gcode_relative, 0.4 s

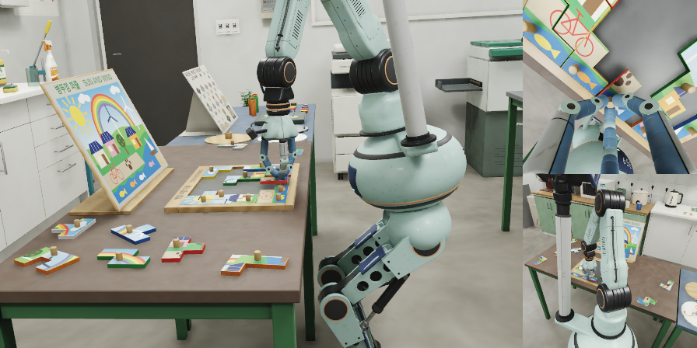R 233 270 44, 1 1 -100, 27 -96 -1, 6, tips 0 -11 146, 11 6 146, -9 5 146. Base. Camera 142 1630 402, 10 -96 -26, -99 -9 -6

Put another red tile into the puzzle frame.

G91 G1 X-2.0 Y-1.5 Z-8.5 A-0.1 B-1.4 C-1.0 S0.0
